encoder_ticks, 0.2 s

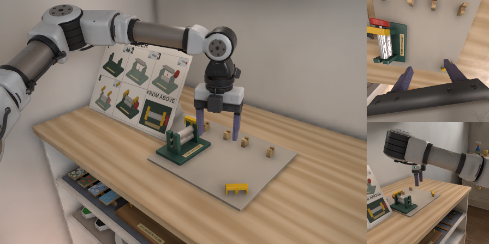R joints -26 108 94 100 72 84 -86, 706 -209 127, 0 0 -100, 25 -97 0, 78. Torso joints 631. Base. Camera 113 -529 520, 72 51 -47, 57 -82 -3
1749,3279,3115,3182,2873,3000,1064,78,631,0,0,2048

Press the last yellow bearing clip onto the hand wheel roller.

1807,3291,3129,3195,2862,2975,886,78,631,0,0,2048
